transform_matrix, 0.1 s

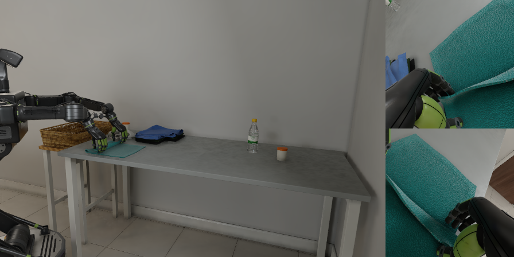R 481 10 831, -9 14 -99, 81 -57 -16, 42, tips 15 18 125, 21 76 126, 4 74 126, -13 75 122, -28 76 110. L 612 157 834, -9 15 -98, -80 57 16, 41, tips 15 -18 125, 21 -74 126, 4 -76 125, -14 -77 122, -28 -78 110. Base. Camera 391 -1703 1314, 37 91 -21, 93 -37 2
right matrix: 0.584 0.807 -0.091 0.481 0.810 -0.570 0.141 0.010 0.062 -0.156 -0.986 0.831; gripper: 0.042; thumb: 0.015 0.018 0.125; index: 0.021 0.076 0.126; middle: 0.004 0.074 0.126; ring: -0.013 0.075 0.122; little: -0.028 0.076 0.110
left matrix: -0.589 -0.803 -0.091 0.612 -0.805 0.574 0.151 0.157 -0.069 0.163 -0.984 0.834; gripper: 0.041; thumb: 0.015 -0.018 0.125; index: 0.021 -0.074 0.126; middle: 0.004 -0.076 0.125; ring: -0.014 -0.077 0.122; little: -0.028 -0.078 0.110
base: 0.000 0.000 0.000

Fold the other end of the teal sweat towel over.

right matrix: 0.582 0.811 -0.059 0.485 0.811 -0.574 0.112 0.007 0.057 -0.113 -0.992 0.832; gripper: 0.048; thumb: 0.015 0.015 0.125; index: 0.020 0.078 0.125; middle: 0.004 0.079 0.126; ring: -0.012 0.078 0.121; little: -0.027 0.081 0.109
left matrix: -0.594 -0.803 -0.052 0.615 -0.801 0.584 0.130 0.154 -0.074 0.119 -0.990 0.835; gripper: 0.049; thumb: 0.015 -0.015 0.124; index: 0.020 -0.079 0.126; middle: 0.004 -0.079 0.125; ring: -0.013 -0.079 0.121; little: -0.027 -0.080 0.109
